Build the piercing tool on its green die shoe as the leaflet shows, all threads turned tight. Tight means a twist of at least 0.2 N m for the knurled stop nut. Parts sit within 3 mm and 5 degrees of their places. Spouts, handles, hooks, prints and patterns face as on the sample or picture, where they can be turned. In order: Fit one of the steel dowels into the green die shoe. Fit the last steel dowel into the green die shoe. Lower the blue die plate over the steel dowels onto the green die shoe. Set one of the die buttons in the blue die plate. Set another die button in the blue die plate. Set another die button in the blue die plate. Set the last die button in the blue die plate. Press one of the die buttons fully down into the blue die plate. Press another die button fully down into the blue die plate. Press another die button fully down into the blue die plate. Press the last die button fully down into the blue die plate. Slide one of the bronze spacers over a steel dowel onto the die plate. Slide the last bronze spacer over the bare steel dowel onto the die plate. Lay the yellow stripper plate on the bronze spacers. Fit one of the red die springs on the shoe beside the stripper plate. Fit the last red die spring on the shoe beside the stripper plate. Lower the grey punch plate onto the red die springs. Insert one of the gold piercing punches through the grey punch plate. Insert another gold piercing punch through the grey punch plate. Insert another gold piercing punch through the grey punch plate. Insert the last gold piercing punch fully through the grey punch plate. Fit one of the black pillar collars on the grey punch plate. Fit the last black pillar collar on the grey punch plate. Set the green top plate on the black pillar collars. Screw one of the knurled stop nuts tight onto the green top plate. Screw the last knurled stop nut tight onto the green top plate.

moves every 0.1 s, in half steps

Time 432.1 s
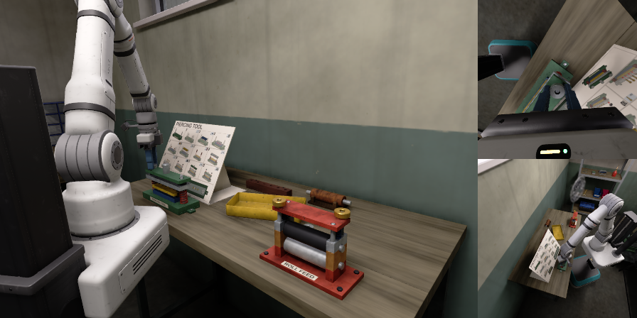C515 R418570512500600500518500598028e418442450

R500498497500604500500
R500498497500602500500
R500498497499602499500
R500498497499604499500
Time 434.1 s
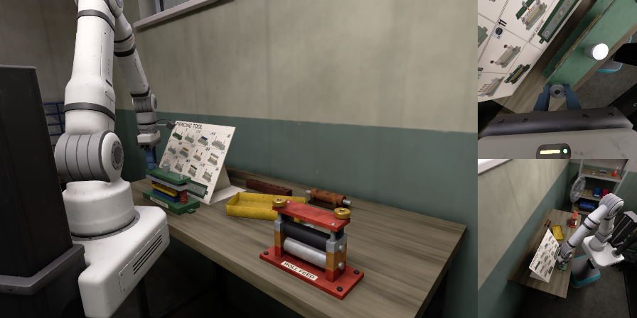C515 R418570512500600501490501400028e418442450

R497498497500564500500
R497498497500562500500
R499498499500562500500
R499498499500562500500
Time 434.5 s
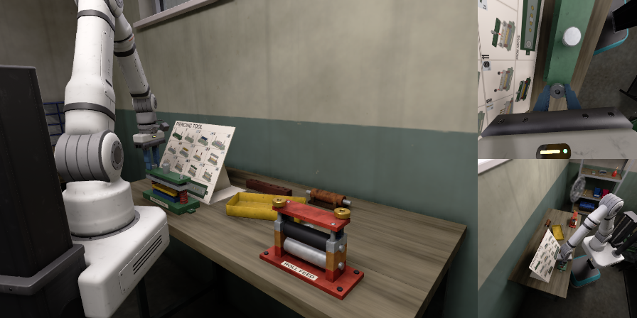C515 R418570512500600500447500415028e418442450

R499498499500564500500
R499498499500562500500
R500500500500498500500
hold
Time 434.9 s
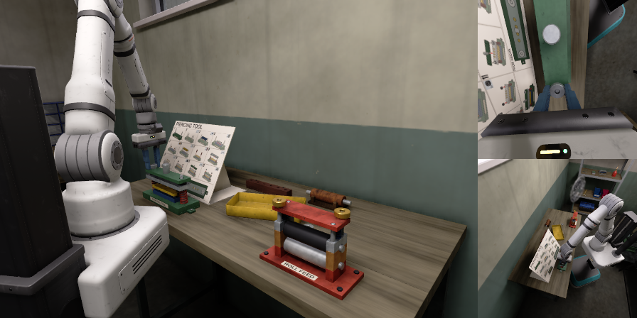C515 R418570512500600500432500426028e418442450

hold
hold
hold
R501500499500504500500
R501500499500510500500
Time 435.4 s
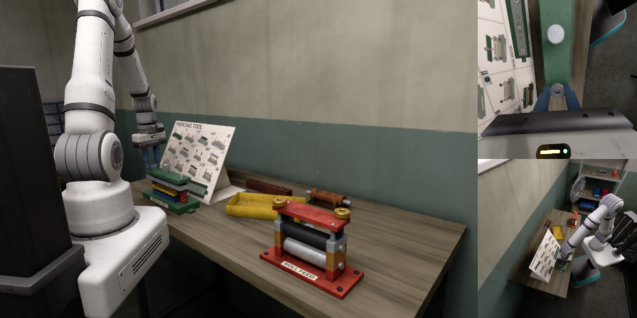C515 R418570512500600500433500426028e418442450

hold
hold
hold
R501500499500504500514
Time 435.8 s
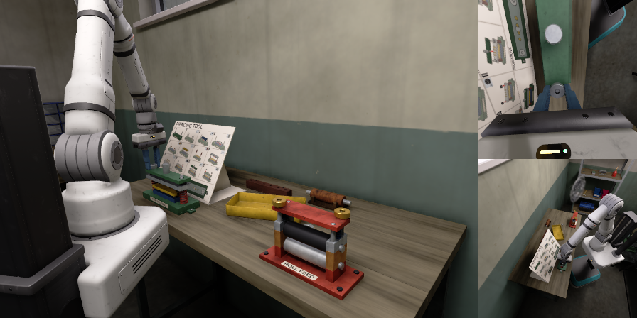C515 R418570512500600500431500428028e418442450

hold
R501500499500502500500
hold
hold
hold
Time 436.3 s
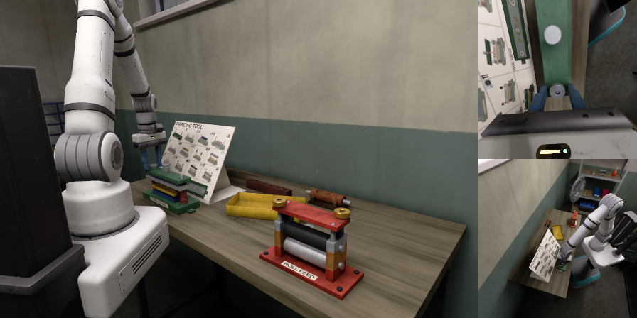C515 R418570512500600500430500429042e418442450

R500490500
R500472500
R510456493
R528446479500498500500
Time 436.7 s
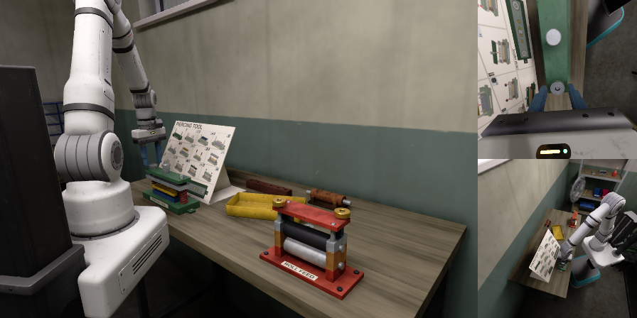C515 R419565512500600500430500429042e418441446

R550450464500494500500
R570462451500492500500
R584474442499492499500
R588482440499492499500
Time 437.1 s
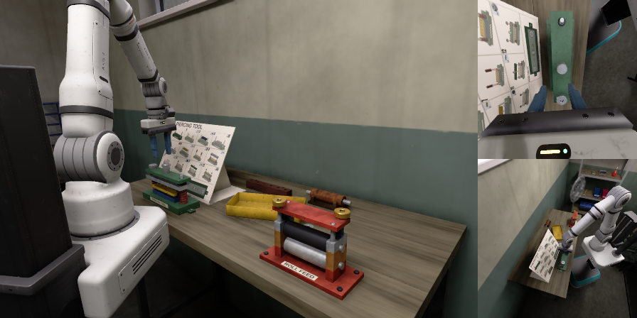C515 R433556502500600501433500425042e422436433

R590490442500490500500
R591494440500490500500
R591498440499490499500
R593500442499488499500
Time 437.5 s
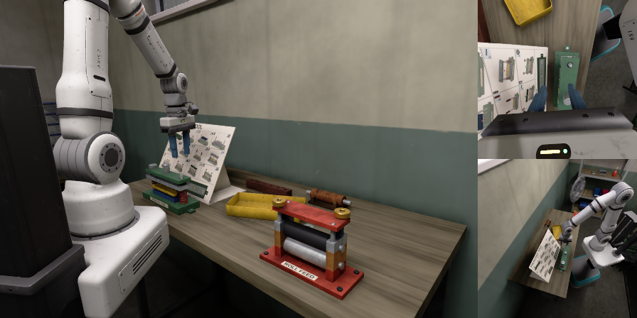C515 R452555489500600501439500421042e425435425

R591502443499488499500
R594504443499488499500
R594506443499488499500
R593508444500490497500
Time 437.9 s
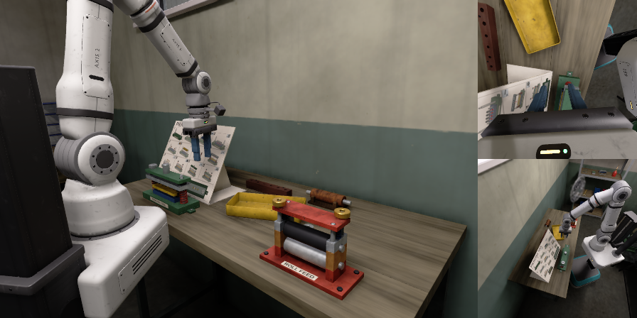C515 R472555477499600501446500416042e430435422

R593512444500490497500
R593514444499488499500
R593518444500488500500
R593520444500488500500
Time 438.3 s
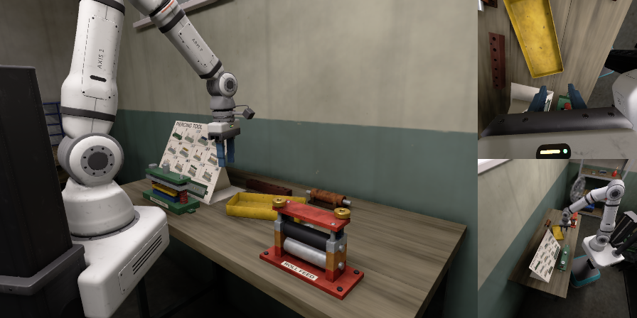C515 R492558465500600501453501412042e438436423

R591524443499488499500
R591528446499488499500
R590534447499490499500
R589540446499490499500
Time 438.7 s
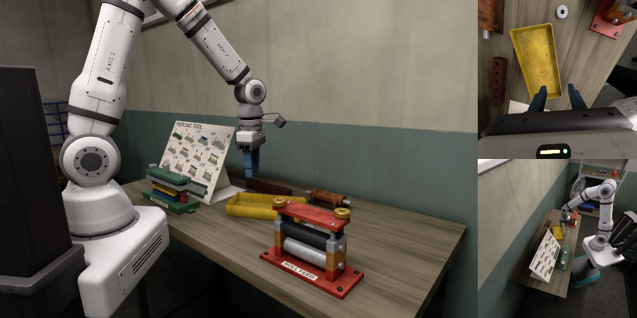C515 R511564453500600501460501408042e451440424

R586546446500490497500
R582550448500490497500
R580554449499490499500
R579558450499490499500
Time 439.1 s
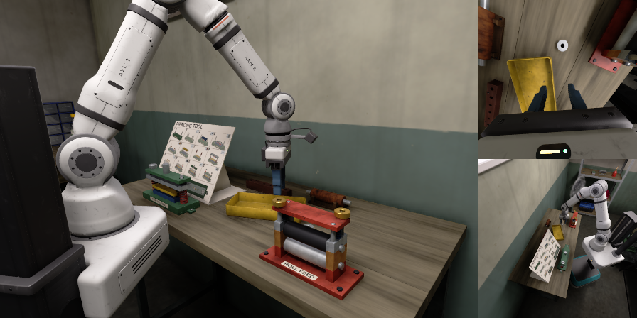C515 R528574442500600501467501405042e468447423

R572556452500492500500
R559548460500494500500
R546536469
R532524480
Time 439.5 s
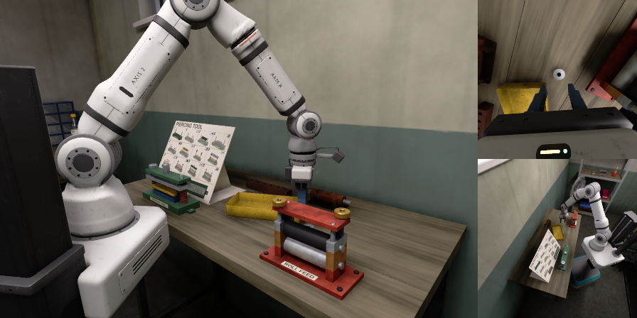C515 R541584433500600501472501404042e481456420

R518514489
hold
hold
hold
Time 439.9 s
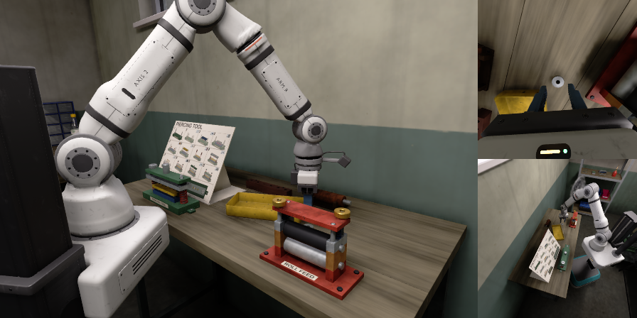C515 R544586432500600501472501404042e483458420

hold
R500516500
R501532499
R501542499
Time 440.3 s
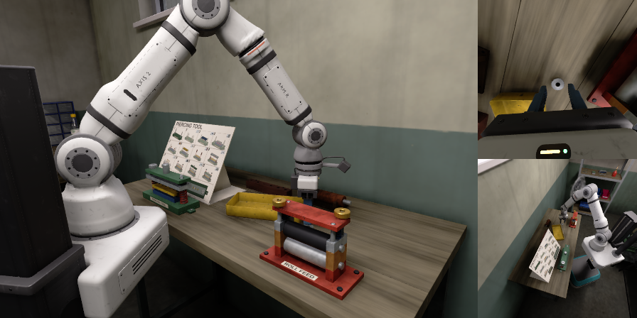C515 R544591432500600500472500404042e485460420

R501542499
R499534499
R500522500
R500510500
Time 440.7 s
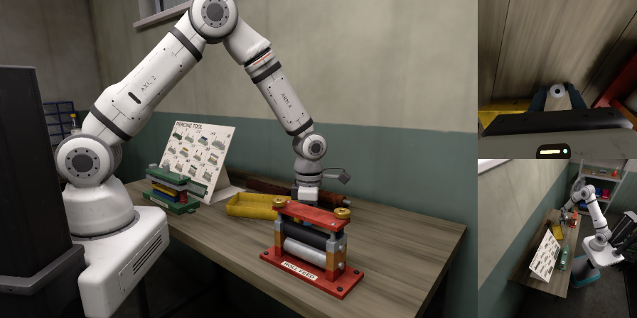C515 R544597432500600500472500404042e489464421

R500504500
hold
hold
R500498500500498500460
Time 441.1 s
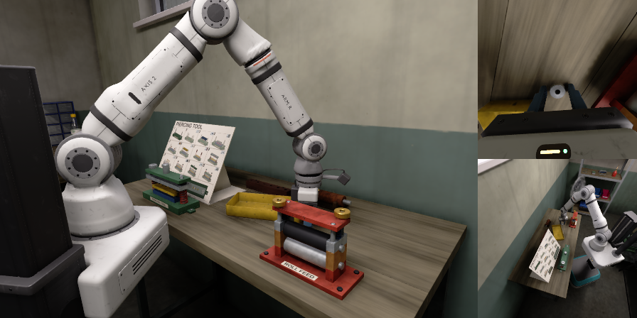C515 R544597432500600500472501404042e489464421

R500498500500498500460
R500500500500500500460
hold
hold
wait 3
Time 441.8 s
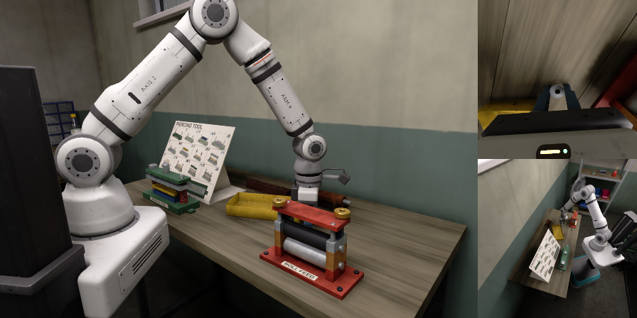C515 R544597432500600500472500404028e489464421

R497478500
R492456503500496500500
R475436509500484500500
R461430516500470500500
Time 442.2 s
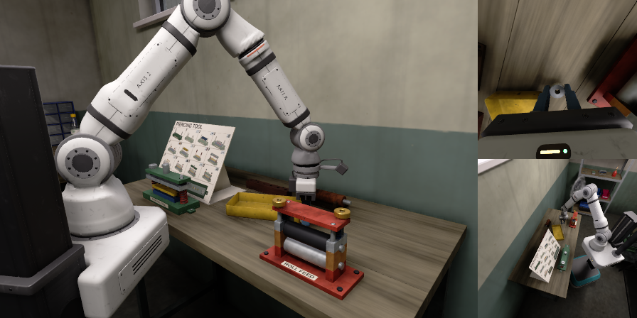C515 R541589432500600500477501403028e484459420

R450432522500464500500
R443440523500464500500
R440448523500466500500
R439454525500464500500
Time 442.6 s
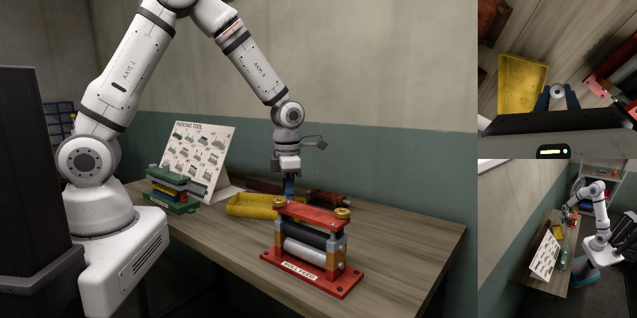C515 R530576437501600500503500400028e469448421

R437460526499464501500
R437462526499464501500
R440464526501464501500
R440464526501464501500
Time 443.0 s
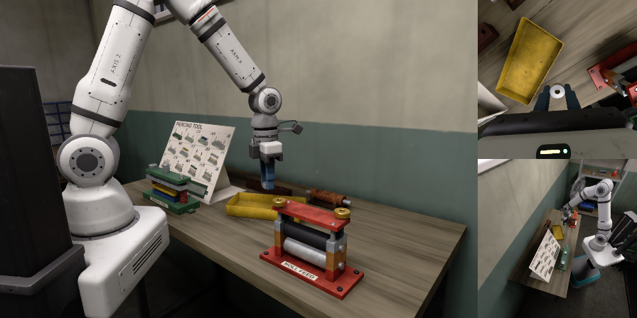C515 R516568443501600500530500405028e456441421

R440466526500466500500
R440468529500466500500
R440468529499464501500
R440468529500464503500
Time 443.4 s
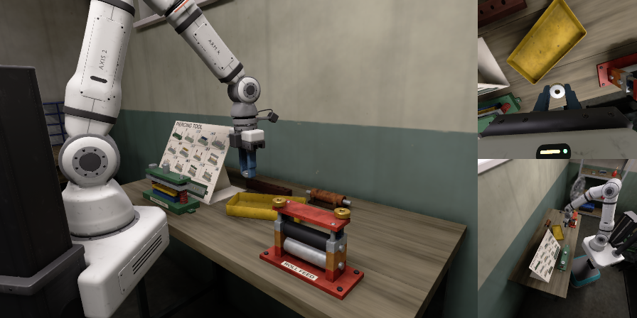C515 R503561449501600500554499416028e443437420

R440470529501464501500
R439472530500464500500
R440472532500464500500
R440474535500466500500
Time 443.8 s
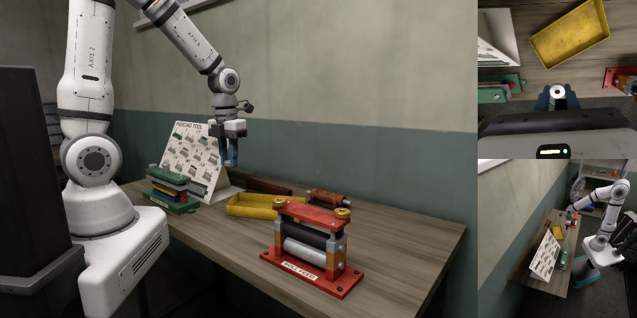C515 R490554455501600500575499433028e432434417

R438478535501466501500
R436480536500464503500
R435484538500464500500
R432490541500464500500
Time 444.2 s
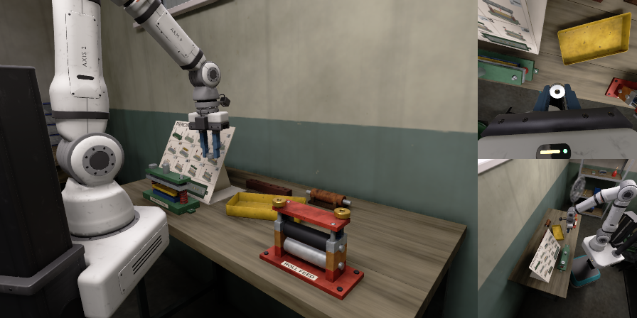C515 R477550463501600500589499455028e424433413

R429498541501464501500
R428504542500464503500
R427514544500466500500
R428526542500466500500
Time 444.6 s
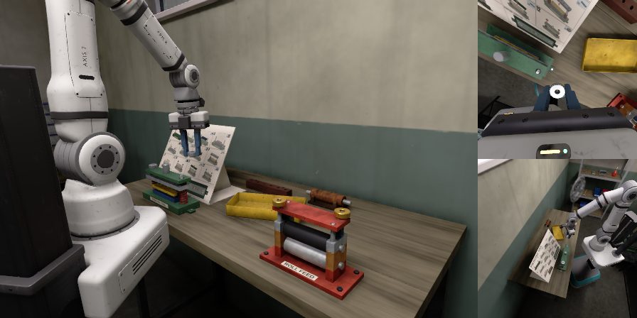C515 R461551472501600500598499480028e421433412

R438542535501470501500
R453552527500476503500
R474548517501486501500
R490536507
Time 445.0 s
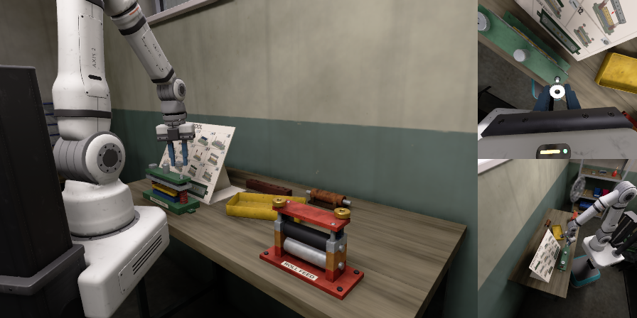C515 R450561478501600500600499498028e424434420

R499518499
hold
R500500500
hold
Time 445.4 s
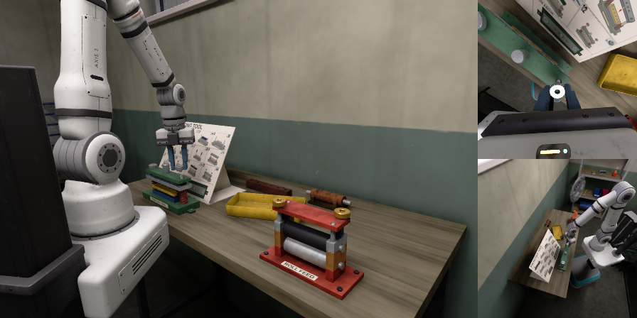C515 R450563478501600501600499498028e425434422

hold
hold
R501500501
R503504503
R503508503
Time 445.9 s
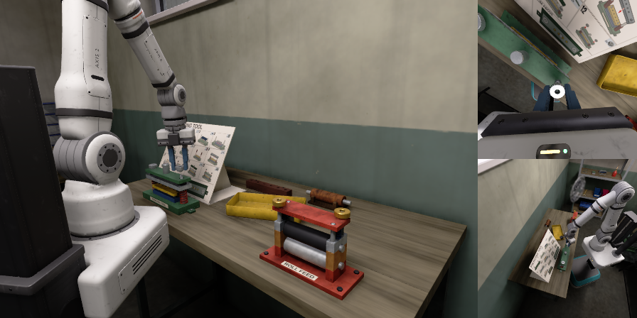C515 R451564479501600501600499498028e425434423

R501512501
R500514500
R500514500
R500514500
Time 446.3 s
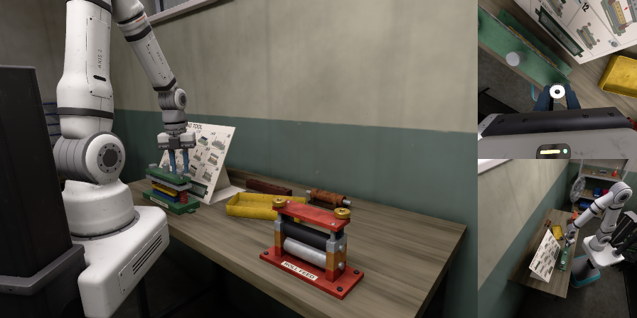C515 R451567479501600501600499498028e426435426

R499514499500504500500
R500508500500524500500
R500504500499548501500
R497500500499576501500
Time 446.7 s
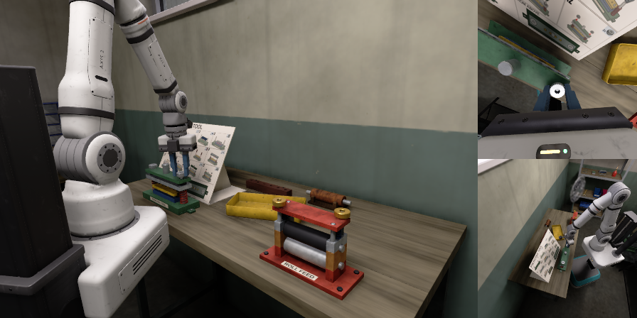C515 R451569479500600500596500474028e427435428

R497500500500600500500
R497500500501612499500
R497500500501614499500
R497498500503612500500
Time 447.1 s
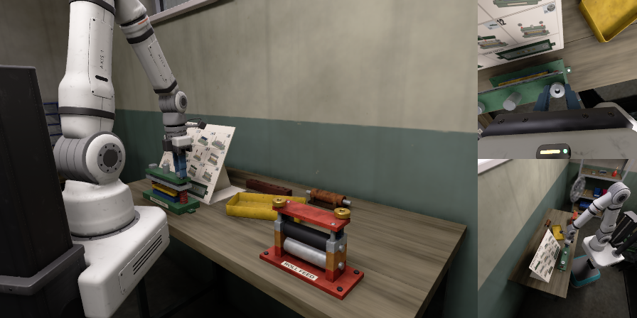C515 R451569479501600500547500412028e427435428

R499498501503612500500
R499498501500614500500
R499498501500614500500
R499498501501612499500
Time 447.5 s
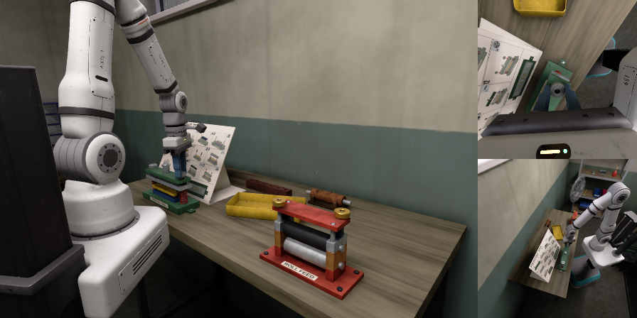C515 R451569479500600500466500406028e427436428

R499498501501612499500
R499498501501614499500
R499498501501614499500
R499498501501612499500
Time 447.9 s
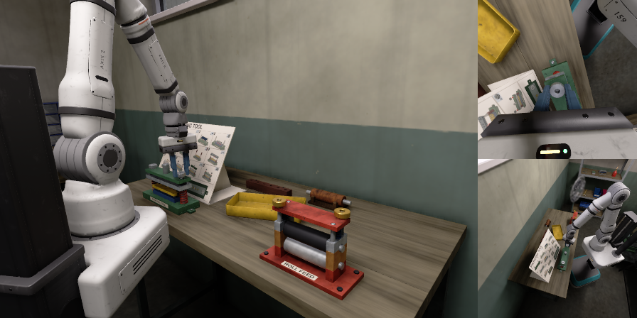C515 R451569479500600500408500462028e428436428

R499498501501608499500
R499498501501590499500
R499498501501566499500
R499498501501536499500
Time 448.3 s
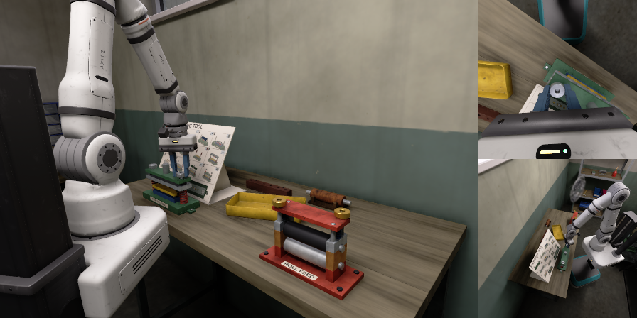C515 R451569479499600500402499519028e428436428

hold
R499498501500502497500
hold
hold
R500500500500500500500
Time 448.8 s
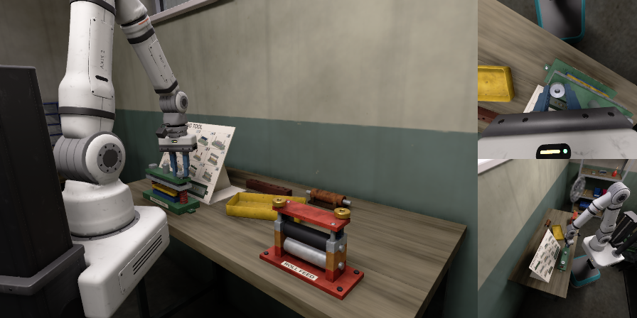C515 R451569479500600500402500522028e428436428

hold
hold
hold
R499498501501486499511
